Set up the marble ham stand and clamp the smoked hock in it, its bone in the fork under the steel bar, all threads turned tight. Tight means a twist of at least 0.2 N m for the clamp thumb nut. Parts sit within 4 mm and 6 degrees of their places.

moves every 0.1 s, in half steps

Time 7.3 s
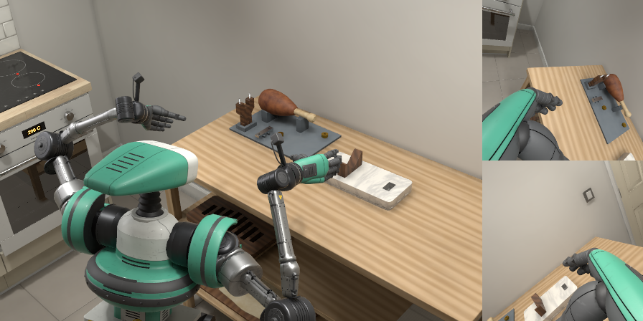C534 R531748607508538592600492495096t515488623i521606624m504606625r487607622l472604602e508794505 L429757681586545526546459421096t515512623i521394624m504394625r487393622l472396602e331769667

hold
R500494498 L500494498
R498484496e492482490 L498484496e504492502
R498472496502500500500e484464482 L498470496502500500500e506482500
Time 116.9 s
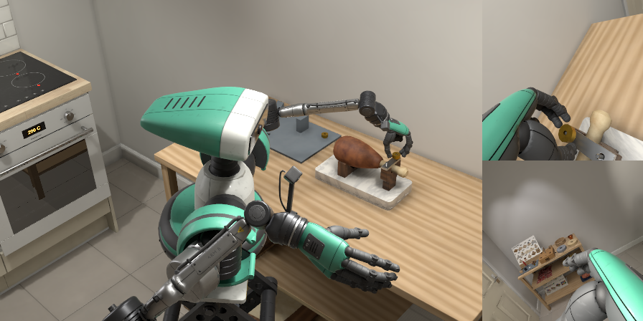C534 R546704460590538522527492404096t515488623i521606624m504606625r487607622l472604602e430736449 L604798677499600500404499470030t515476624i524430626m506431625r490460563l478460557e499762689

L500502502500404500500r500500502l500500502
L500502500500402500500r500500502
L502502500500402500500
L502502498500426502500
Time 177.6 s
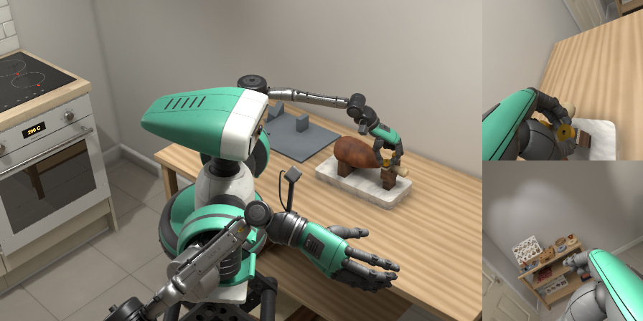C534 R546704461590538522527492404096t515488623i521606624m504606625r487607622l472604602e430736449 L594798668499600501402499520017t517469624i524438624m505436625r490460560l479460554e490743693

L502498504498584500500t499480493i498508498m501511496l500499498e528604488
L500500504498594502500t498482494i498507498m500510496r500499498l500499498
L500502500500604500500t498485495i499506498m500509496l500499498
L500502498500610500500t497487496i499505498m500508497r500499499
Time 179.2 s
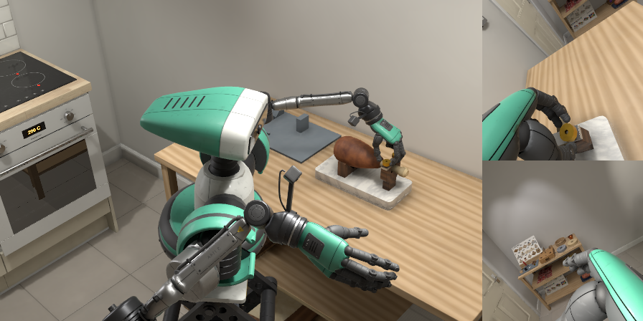C534 R546704461590538522527492404096t515488623i521606624m504606625r487607622l472604602e430736449 L594797669499600501410499543030t516475624i524431625m506430626r491461561l479460555e492753692

L502500492500414498500r500499503e480414506
L500502494498414500500r500499503l500500502
L502502500498406498500i500499500r500500502e518584494
L502502504500400498500r499500502l500500501
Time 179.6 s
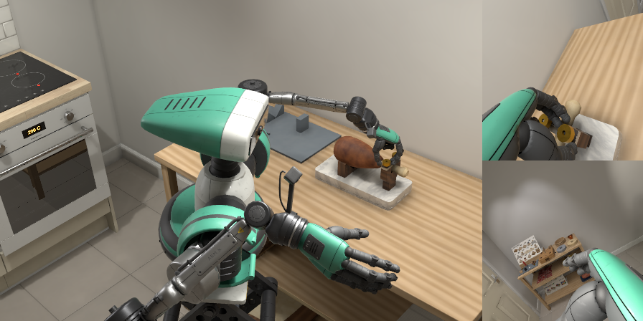C534 R546704460590538522527492404096t515488623i521606624m504606625r487607622l472604602e431736449 L594798668499600500403499478030t516476624i524431625m506430626r491460565l478460558e491750693

L502500502500400498500l501501502
L500500498500424500500r500500501
L500500496502462502500t499500500l500501501
hold
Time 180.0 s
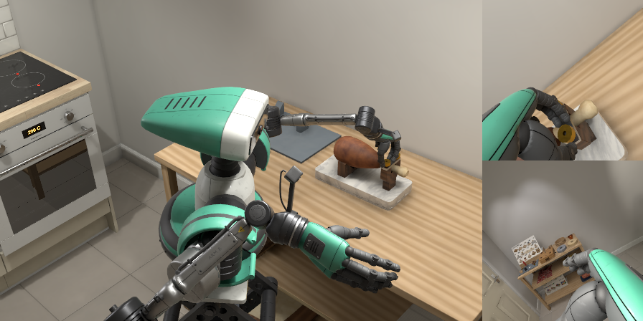C534 R547704460590538522527492404096t515488623i521606624m504606625r487607622l472604602e430736449 L595798668501600500428500431030t516476624i524430625m506430626r490460566l479461559e500767687

L498500500
hold
L500500500500498500500t500495500i500504500m500506500
L500500500500492500500
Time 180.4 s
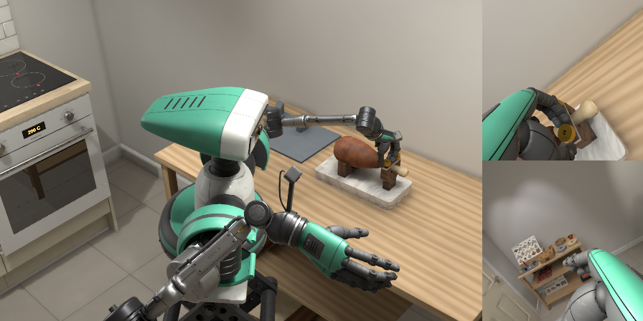C534 R546704461590538522527492404096t515488623i521606624m504606625r487607622l472604602e430736449 L595798668500600500428500430028t515475624i524431625m506431626r490460566l478461559e501768686

L500500500500490500500i500504500m500506499
L500500500500492500500t500497500i500504500m500501499
L498500500500504500500t501490497i499503499m500506497r500500499l501500499
L498500500500522500500t502481494i499507498m500510496r500500497l501500497
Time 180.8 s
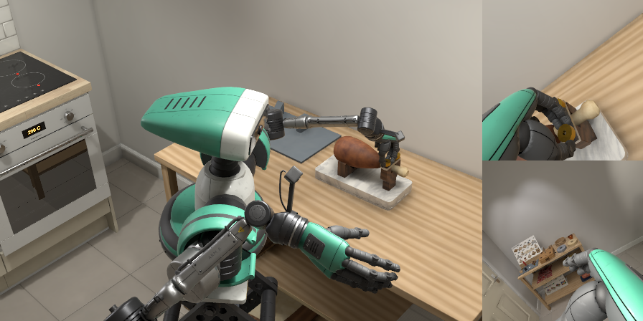C534 R547704461590538522527492404096t515488623i521606624m504606625r487607622l472604602e430736449 L595798668500600500431500428021t515471624i524435625m506434625r490460566l479461559e501768686

L500500502500550502500t502478492i499509497m500512495
L500500502500582502500t501480493i499509497m500511496r500500497l501500497e442414537
L500500500498598500500t501479493i498510497m500512496r500500497
L500498498498596500500t501477491i498511496m500513495r500500497l500500498
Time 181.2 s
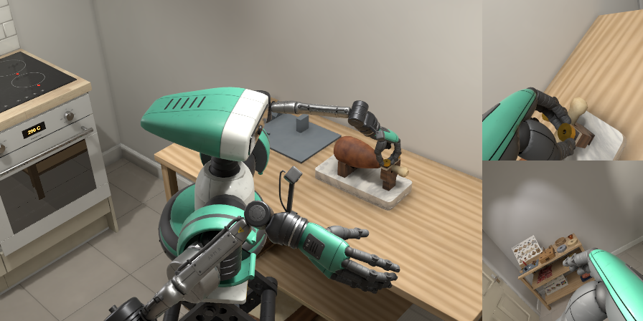C534 R546704460590538522527492404096t515488623i521606624m504606625r487607622l472604602e431736449 L594798668499600500406499465019t516469624i524436625m506435625r490460563l479461556e491752692

L502498498498590498500t501475490i498512496m499514494r500500497l500500498
L504496500498586498500r500500497l500500498
L502496504500584498500t502476491i498511497m500513495l500499498
L500498504500590500500t501477491i498510497r500499498l500499498
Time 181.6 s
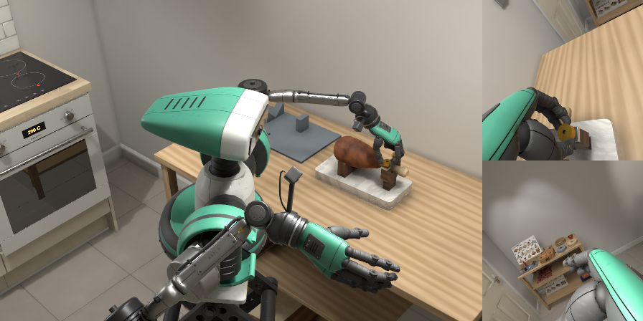C534 R546704460590538522527492404096t515488623i521606624m504606625r487607622l472604602e431736449 L595798668499600500407499538018t516469624i524436625m505436625r491460559l479460553e490749693

L500500502500600500500t501478492m500512495
L500502498500608500500t501480493i499510497m499512495r499499499l500499499
L500502498500612500500t500481494i499509498m500511496r499499499l500499499
L500500496500592502500t500490497i499505499m500506498
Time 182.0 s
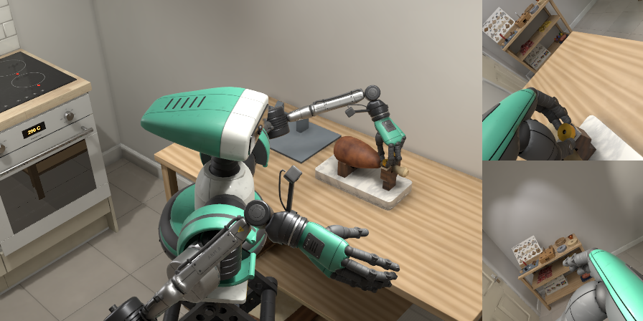C534 R546704461590538522527492404096t515488623i521606624m504606625r487607622l472604602e431736449 L595798668501600499461501592018t516469624i524436625m506436625r490459557l478459552e508768683

L500498496502548502500t500499500i499500500m500501500r501500500l500501500
L498500498502516502500t500500499i500499500m500499500r501501501
Lt500501500i500498500m500498500
L498498502502482500500t500501500i500498500m500498500
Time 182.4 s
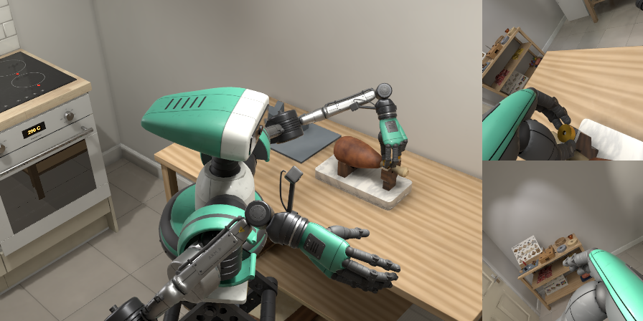C534 R547704461590538522527492404096t515488623i521606624m504606625r487607622l472604602e431736449 L595798668500600499483501599023t516472624i523435625m506434626r491460558l478460552e515768679

L500498502502444500500t500501500i500497500m500497500
L500496502500414500500t500502500e413480549
L498494502500402500500t500503500i500499500r500500502l501500502
L498494500500402498500
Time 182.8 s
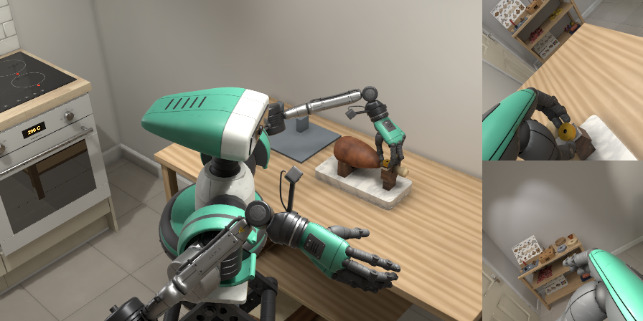C534 R547704461590538522527492404096t515488623i521606624m504606625r487607622l472604602e431736449 L595798668499600501433499574028t515474624i523432625m506431626r491460558l478460552e499763688

L500496498500404498500l500500502
L502498494498408498500i500499500r499500502l500501502
Re498500500 L502498494498414498500e480414506
L502500496500416500500r500500502l500500502
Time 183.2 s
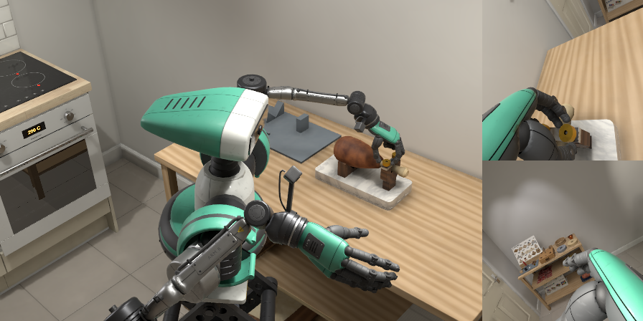C534 R546704460590538522527492404096t515488623i521606624m504606625r487607622l472604602e431736449 L594798668499600500401499515029t515475624i523431625m506431626r490460561l479461555e489743693

L502502500500410500500r500500502l500500502
L500506504500402498500r500500502
L500502504500400498500r500500502l500500502
L500500500500408500500r500500502
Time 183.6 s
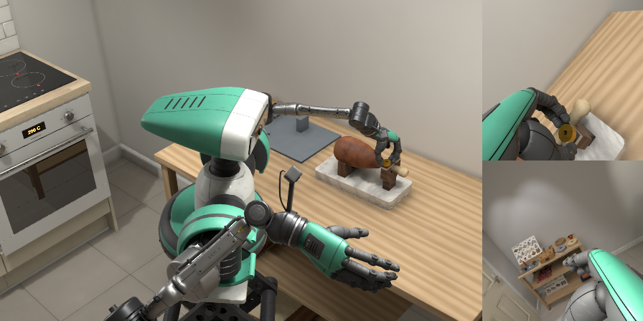C534 R546704461590538522527491404096t515488623i521606624m504606625r487607622l472604602e431736449 L595798668500600499415500447029t515475624i523431625m506431626r490460563l478461557e495760690

L500500496502442500500r500500502l500500502
L500500496502478502500
Lr500500501l501500501
Ll501500501
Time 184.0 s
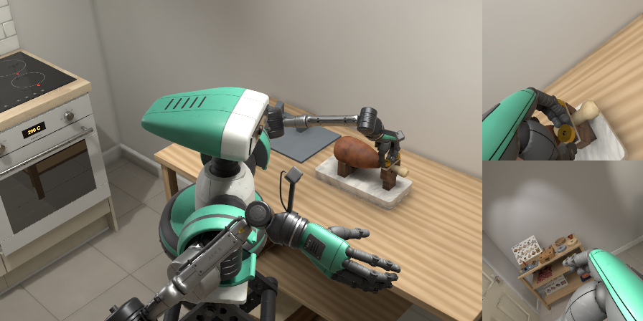C534 R547704460590538522527492404096t515488623i521606624m504606625r487607622l472604602e431736449 L595798667500600500432500427029t515475624i523431625m506431626r490460565l478461559e502768686

hold
hold
L500500500500498500500t500496500i500504500m501506499
hold
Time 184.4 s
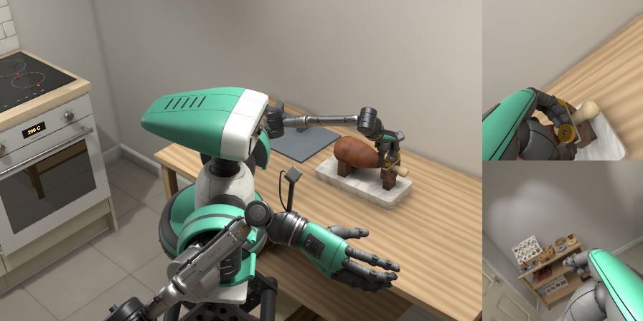C534 R546704461590538522527492404096t515488623i521606624m504606625r487607622l472604602e430736449 L595798668500600500432500427029t515475624i523431625m506431626r490460566l479461560e502768686

L500500500500498500500t500496500i500504500m500505500
L500500500500500500500t499499500i500501500m500501500
L498500500500514500500t500489497i500505499m499506498r500499499l500500499
L498500500500534500500t502479493i499510497m499511495r500500497l500500497
